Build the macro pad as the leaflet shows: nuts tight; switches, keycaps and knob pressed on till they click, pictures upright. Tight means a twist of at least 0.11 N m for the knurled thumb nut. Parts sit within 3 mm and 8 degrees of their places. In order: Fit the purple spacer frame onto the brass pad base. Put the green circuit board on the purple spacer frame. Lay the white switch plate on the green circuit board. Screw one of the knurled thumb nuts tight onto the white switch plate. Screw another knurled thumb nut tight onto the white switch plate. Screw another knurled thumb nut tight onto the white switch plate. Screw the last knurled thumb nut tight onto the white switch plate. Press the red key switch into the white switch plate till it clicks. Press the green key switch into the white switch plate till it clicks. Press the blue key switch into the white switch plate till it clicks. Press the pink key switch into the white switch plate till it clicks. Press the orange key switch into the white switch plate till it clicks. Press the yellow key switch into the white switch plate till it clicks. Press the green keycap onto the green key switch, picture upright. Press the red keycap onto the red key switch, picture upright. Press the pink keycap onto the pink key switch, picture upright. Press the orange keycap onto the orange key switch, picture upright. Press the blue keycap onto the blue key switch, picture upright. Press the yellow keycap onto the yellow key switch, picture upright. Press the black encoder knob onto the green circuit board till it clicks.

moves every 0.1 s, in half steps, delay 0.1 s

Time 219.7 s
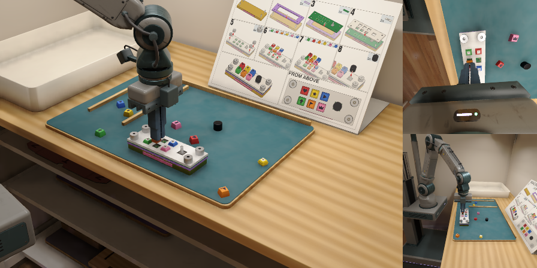C531 R476645493500600501561500579003e401542485

R500504500
R500508500
R500512500
R500514500
R500514500
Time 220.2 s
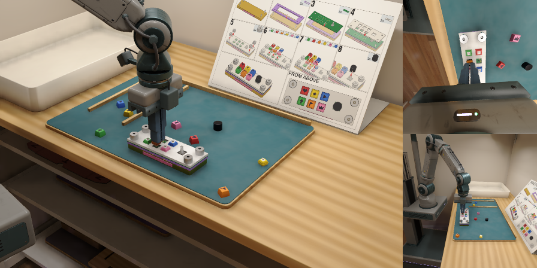C531 R476647493500600501561499579003e401542486

R500514500
R500512500
R499514498
R500516500498498501500
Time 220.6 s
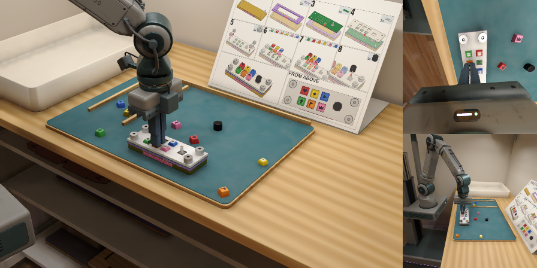C531 R476649493500600501561499579003e402543486

R500518500
R500512500
R500506500
R500502500
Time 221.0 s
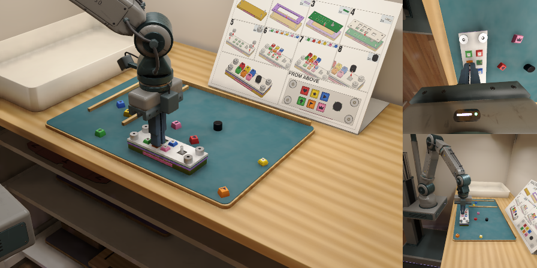C531 R476649493500600500560500580003e403543486

R500500500
hold
hold
R500500500500500500513
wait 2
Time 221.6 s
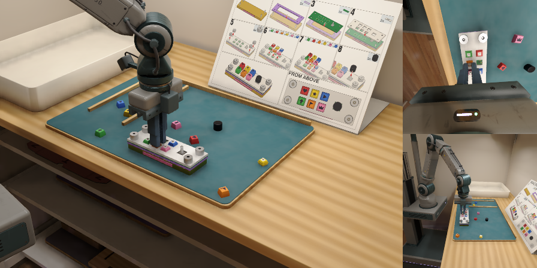C531 R476649493500600500560500580016e402543486

hold
R503494498
R511482498500502500500
R532476495500506500500
R565480492500512500500
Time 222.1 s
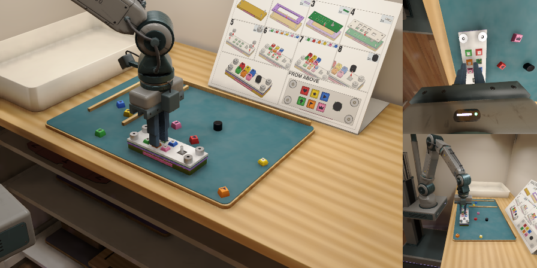C531 R477647493500600500561500579016e402543486

R597490487500516500500
R614498484500518500500
R620500483500520500500
R620502483499520498500
